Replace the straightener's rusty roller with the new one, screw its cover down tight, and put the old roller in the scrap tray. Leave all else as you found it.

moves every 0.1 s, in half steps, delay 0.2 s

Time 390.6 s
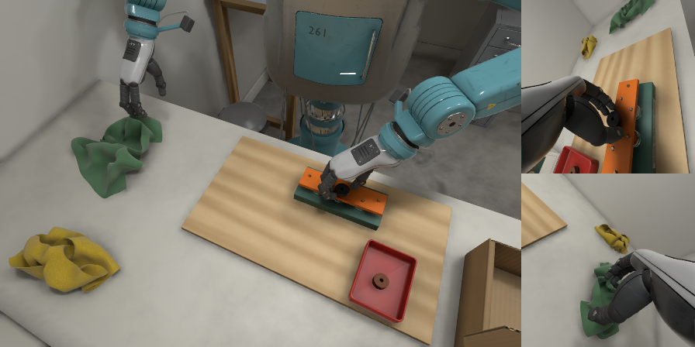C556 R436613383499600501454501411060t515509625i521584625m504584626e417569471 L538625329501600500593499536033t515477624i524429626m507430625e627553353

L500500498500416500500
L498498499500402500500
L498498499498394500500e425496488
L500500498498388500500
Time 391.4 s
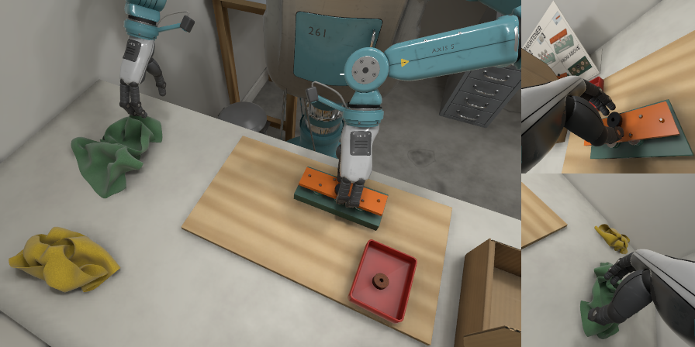C556 R436613383499600502454501411060t515509625i521584625m504584626e417569471 L538625329499600500483500599033t515477624i524429626m507430625e601554350

L500502502501386498500e415524515
L500502502501392498500e423506521
L499502502500428500500
L498498500498472500500
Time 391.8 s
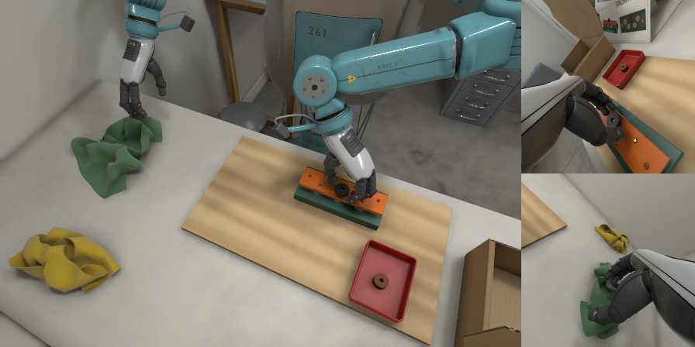C556 R436613383499600501454501411060t515509625i521584625m504584626e417569471 L538625329500600500415500553033t515477624i524429626m507430625e584559353

hold
hold
L500500500500504500500t500499500i500504499m500502500
L500500500500508500500t500493500i500507499m500508500e502488501
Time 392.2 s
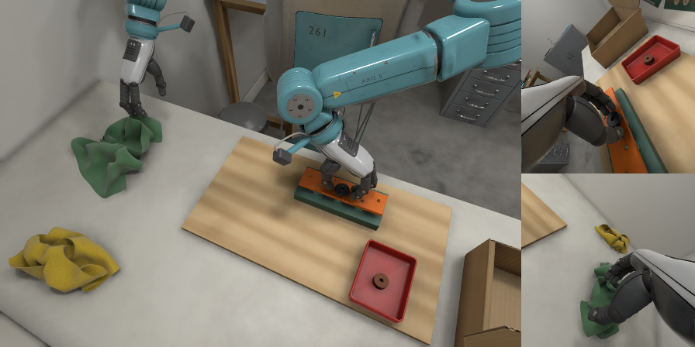C556 R436613383499600501454501411060t515509625i521584625m504584626e417569471 L538625329500600500406500534033t515477624i524429626m507430625e581559353

L500500500500518500500t500489500i500506500m500511500
L500500500500532500500i500504500m500505500
L500500500500560500500t500500499i500501500m500501499
L500502498500588500500t500495498i499503499m499503498
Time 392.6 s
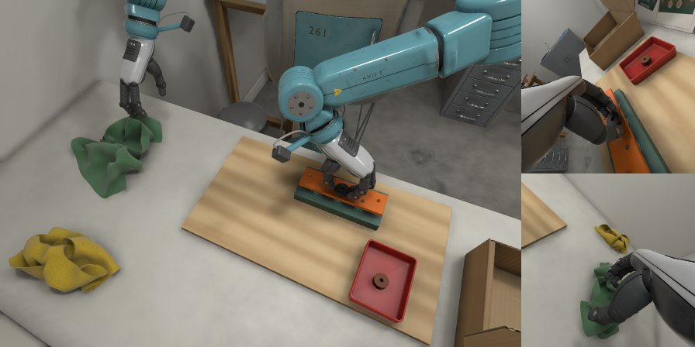C556 R436613383499600501454501411060t515509625i521584625m504584626e417569471 L538625329500600500410500543022t516472625i524435625m507436626e583556353

L500502500502600500500t500490497i499505498m499506497e567472490
L500500500502602500500t500488497
L500500500500602500500t500487497i499505499m500506498e581478495
L500500500500602502500i499505499m500506498
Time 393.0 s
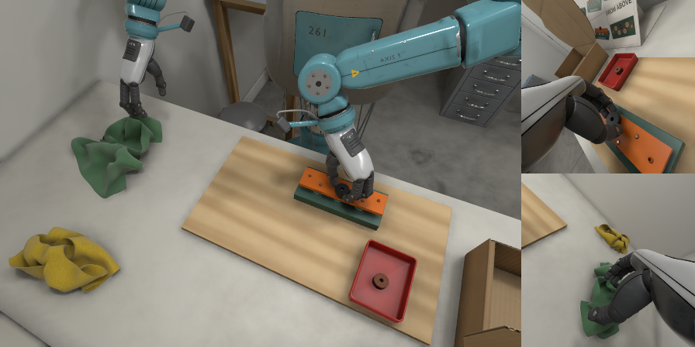C556 R436613383499600501454501411060t515509625i521584625m504584626e417569471 L538625329501600500453500588021t516472624i523436625m506436625e596551351

L500500500500602502500t500486496i499507498m500507497e593490502
L500500500500604502500m500508497
L500500500500604500500
L500500500502600500500e564496511
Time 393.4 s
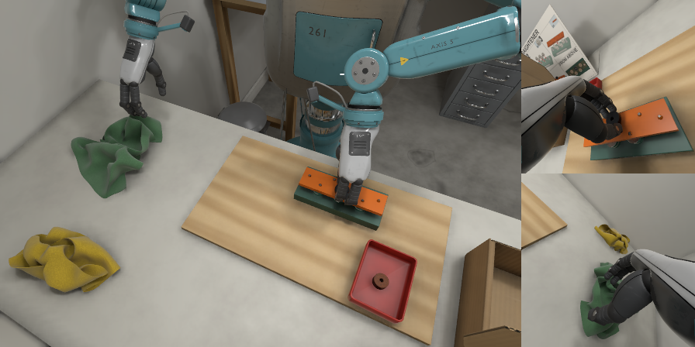C556 R436613383499600501454501411060t515509625i521584625m504584626e417569471 L538625329500600500527500596020t516471624i523436625m506436625e615549351

Re500498500 L500500500502584500500e536482512
L500500502500568502500
L500500500500560502500
L500500500500558500500
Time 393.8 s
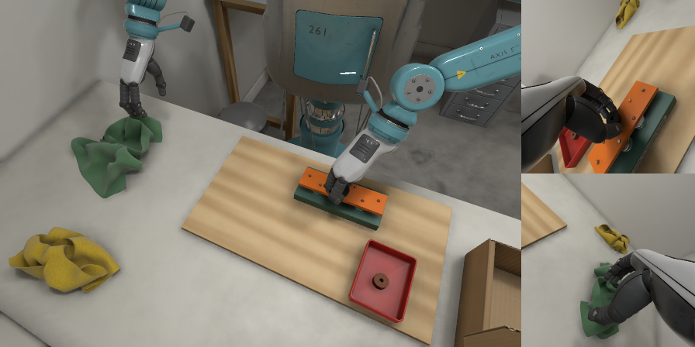C556 R436613383499600501454501411060t515509625i521584625m504584626e417568471 L538625329501600500581499559020t516471624i524436625m506436625e624547353

L500500500500558500500e516556490
L498500500500560500500e521588487
L500500500500564500500t499486496e509596487
L500500500500576500500
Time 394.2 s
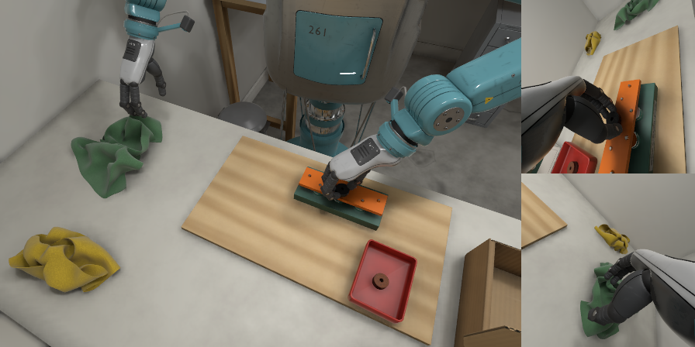C556 R436613383499600501454501411060t515509625i521584625m504584626e417569471 L538625329500600500598500520020t516471624i523436625m506437625e628557352

L502500500500590500500
L500500500500600500500
L500500500500604500500
L500500500498604500500
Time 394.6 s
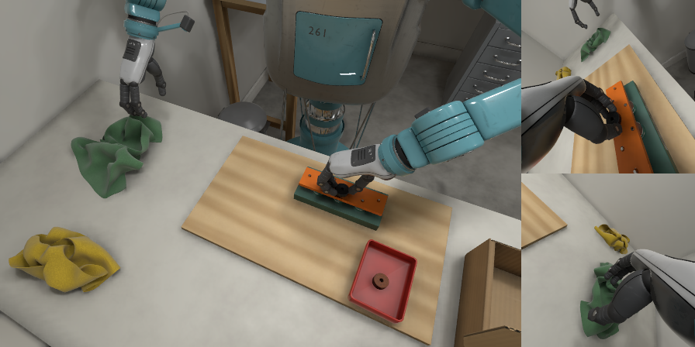C556 R436613383499600501454501411060t515509625i521584625m504584626e417569471 L538625329500600500593500462020t515471624i524436625m506437625e620571349

L500500500498604500500e386498499
L500500500500604500500
L500500500498600499500e381488517
L500500502498566499500
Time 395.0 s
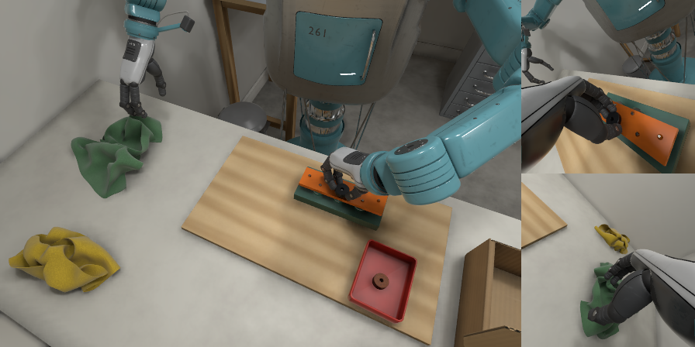C556 R436613383499600502454501411060t515509625i521584625m504584626e417569471 L538625329499600501541501409020t515471624i523436625m506437625e596573349

L500498502497526497500
hold
Lm500506498
Lt499488497i500504499m500505499
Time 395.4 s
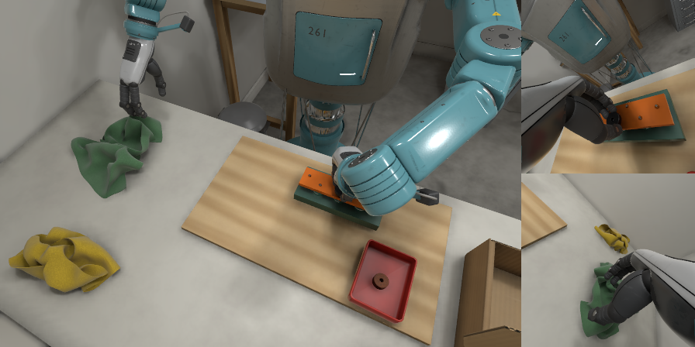C556 R436613383499600502454501411060t515509625i521584625m504584626e417569471 L538625330499600501503501400020t515472624i523437625m506437625e587572351

L500500500498498499500t500495499i500502500m500502500
L500500500498494499500t500501500i500499500m500500499
L500498500498484499500t500501500m500499499
L500498498500470498500t500501500i500498500m500498500
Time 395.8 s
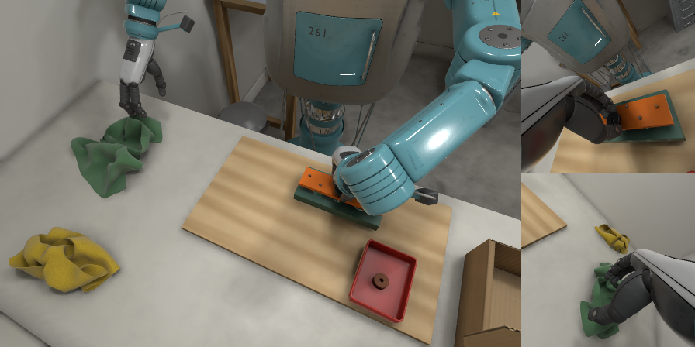C556 R436613383499600501454501411060t515509625i521584625m504584626e417569471 L538625330499600501504501400021t515473624i524437625m506437626e587572351

L501500498500438498500t500502500i500497500m500497500
L501500498498406500500t500503500i500496500m500496500e614496484
L502500500498390500500m500497500
L502498500500386500500t500501500m500496500e625484504
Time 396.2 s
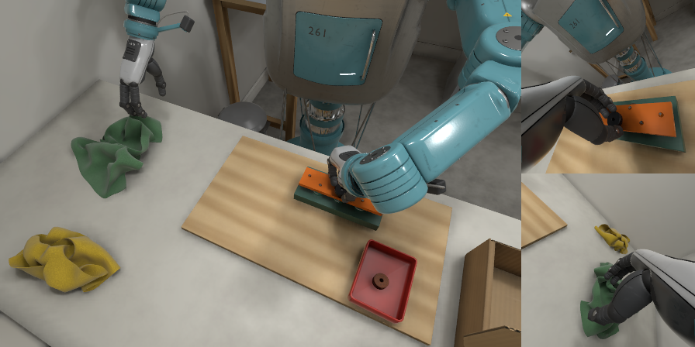C556 R436613383499600501454501411060t515509625i521584625m504584626e417569471 L538625329500600500537500407026t515475624i524434625m506434625e601572348

L500498500500384502500i500498500
L500498500499386502500e588454515
L502500500499404502500
L500498500500422502500e532436515
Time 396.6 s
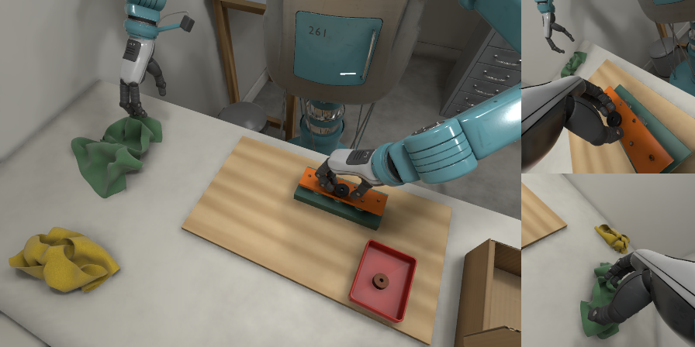C556 R436613383499600501454501411060t515509625i521584625m504584626e417569471 L538625329501600500594499465031t515477624i524431625m506430625e624566350

L500500500500430502500
L500500502500434502500
L501500504500436502500e498468507
L500500502500438500500e502504500
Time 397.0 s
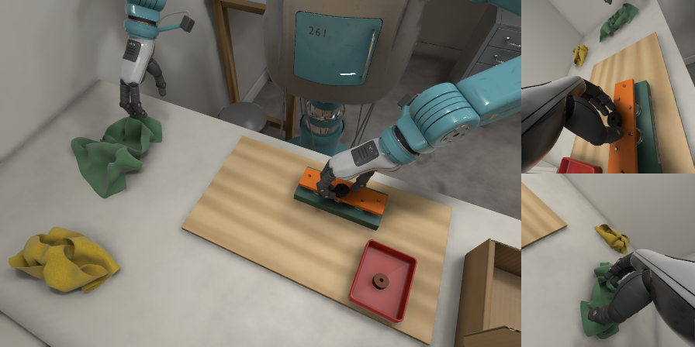C556 R436613383499600501454501411060t515509625i521584625m504584626e417569471 L538625329501600500597499523032t515477624i524430625m506430625e627553353

L500500498500434500500e499522494
L500500498500420500500
L498498499498406500500
L498498499498396500500e429498487
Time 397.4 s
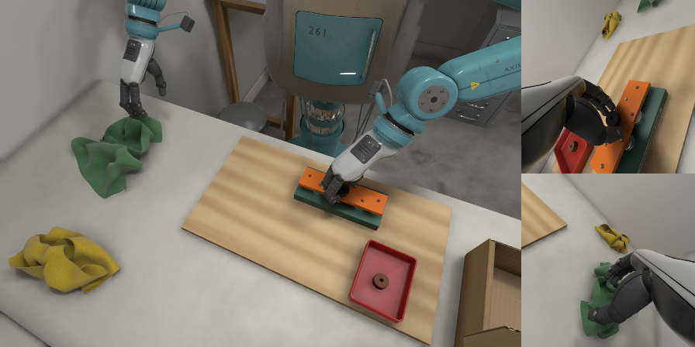C556 R436613383499600502454501411060t515509625i521584625m504584626e417569471 L539625329501600501576499565032t515477624i524430625m506430625e625555352

L498500499500390500500
L500500498500386500500e395504493
L500500500500384498500
L500500502500386498500e398514504
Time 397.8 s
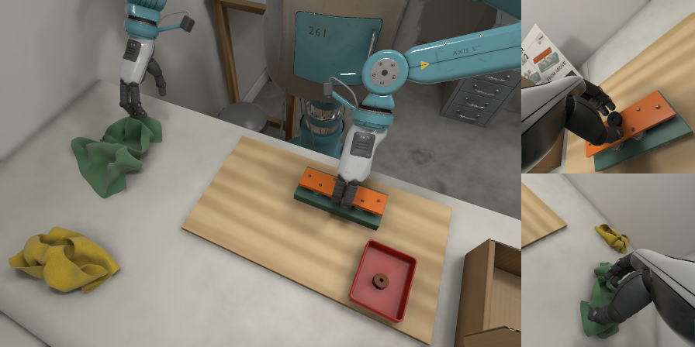C556 R436613383499600502454501411060t515509625i521584625m504584626e417569471 L538625329500600501509499600032t515477624i524430625m506430625e608556349

L499502502500386498500
L500504502501386498500e413524513
L500504502501388498500e415504521
L500500502500420498500e439490519
